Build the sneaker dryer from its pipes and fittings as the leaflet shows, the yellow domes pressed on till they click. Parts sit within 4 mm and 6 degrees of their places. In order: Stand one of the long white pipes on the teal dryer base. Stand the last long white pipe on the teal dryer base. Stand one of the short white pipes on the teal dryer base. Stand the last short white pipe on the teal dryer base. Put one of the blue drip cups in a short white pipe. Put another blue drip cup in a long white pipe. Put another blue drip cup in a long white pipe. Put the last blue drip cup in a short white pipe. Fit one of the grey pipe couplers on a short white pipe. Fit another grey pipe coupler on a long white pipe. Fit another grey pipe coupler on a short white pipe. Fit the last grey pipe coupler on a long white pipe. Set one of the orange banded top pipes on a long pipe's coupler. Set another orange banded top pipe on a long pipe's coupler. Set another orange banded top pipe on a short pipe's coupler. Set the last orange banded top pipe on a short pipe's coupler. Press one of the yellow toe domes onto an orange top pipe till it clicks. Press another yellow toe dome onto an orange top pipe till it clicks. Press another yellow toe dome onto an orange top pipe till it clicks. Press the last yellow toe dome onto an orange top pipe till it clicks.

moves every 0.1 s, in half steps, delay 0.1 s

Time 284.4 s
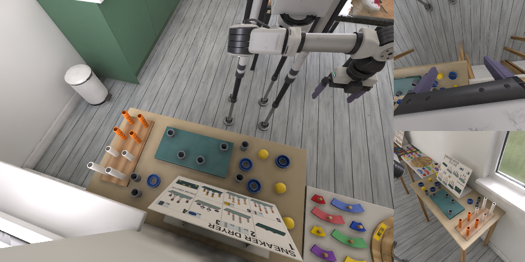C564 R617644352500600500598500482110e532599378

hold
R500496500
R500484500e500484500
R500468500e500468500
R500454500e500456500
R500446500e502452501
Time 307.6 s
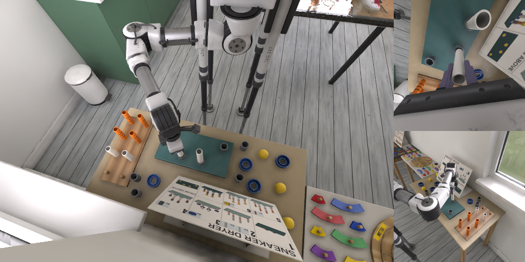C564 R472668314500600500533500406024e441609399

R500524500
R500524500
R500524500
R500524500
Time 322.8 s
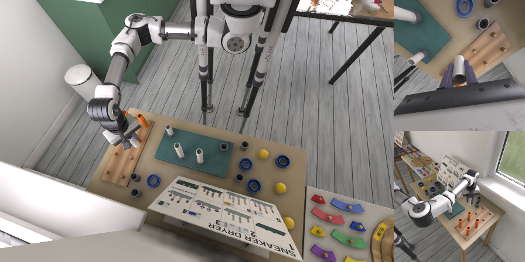C564 R431662319499600500425499433024e441607410

R606448503499524497500
R606448503501524498500
R608450504501526498500
R610454503500526500500e503472478
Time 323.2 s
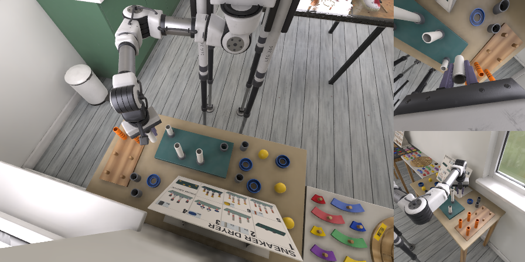C564 R455650321499600500414500449024e442598409

R613470502498526499500e502478475
R616490502499526497500
R614514501501526498500
R612534501501526498500
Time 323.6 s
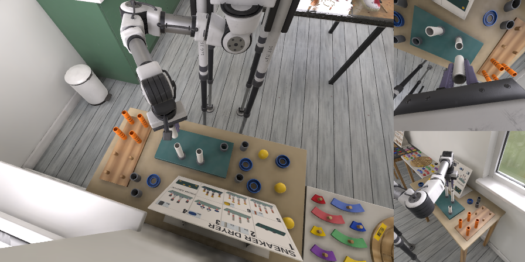C564 R475645321499600500407499464024e442595406

R605550504500526500500
R600560504498524499500
R598564504499522497500
R596566503499522497500
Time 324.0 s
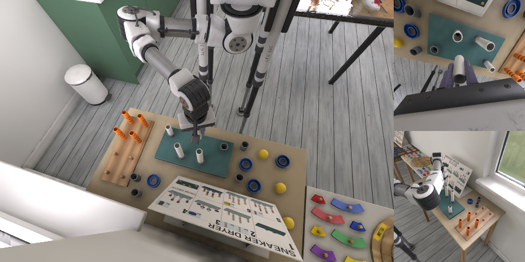C564 R496654322499600500402499481024e442594395

R593566504500522500500
R587562502500520500500
R570548503498516499500
R548532500498512499500
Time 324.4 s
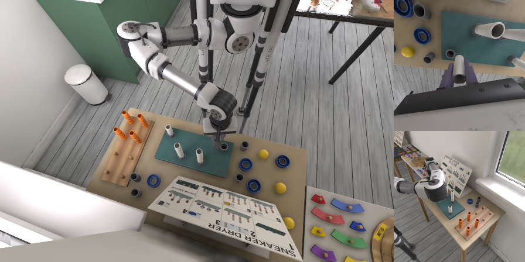C564 R517669323499600500400499497024e446598375

R525516502
R509506501
hold
hold
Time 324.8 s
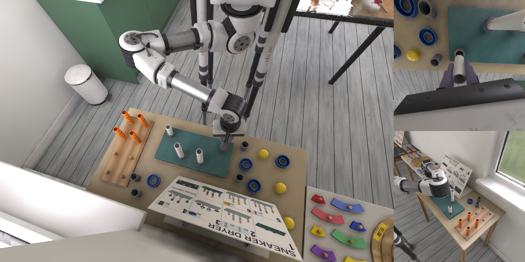C564 R521672323500600500400500501024e446599372

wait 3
R504490501e502500497
R508480503e502498497
R503474502
R494476498
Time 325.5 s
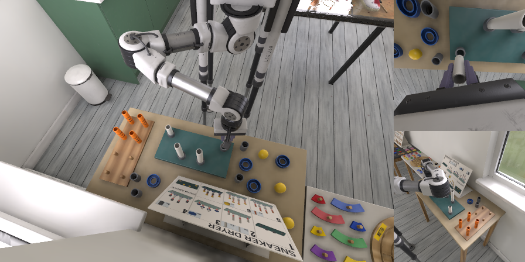C564 R522669323500600500400500501024e447599372

hold
hold
R500500500
hold
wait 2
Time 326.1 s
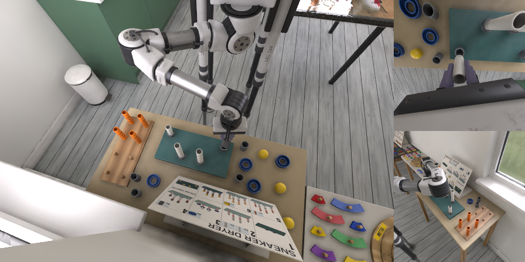C564 R521667323500600500400500501024e446598373

hold
R500524500
R499550502
R499564502
R499560502
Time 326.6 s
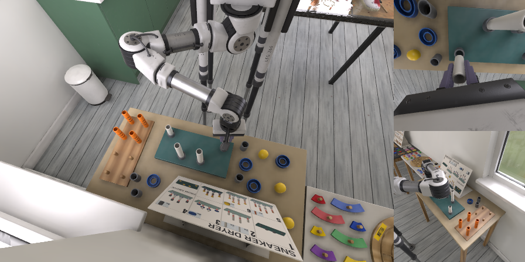C564 R521673323500600500400500501024e446600372

R501548503
R502534501
R500524500
R500524500
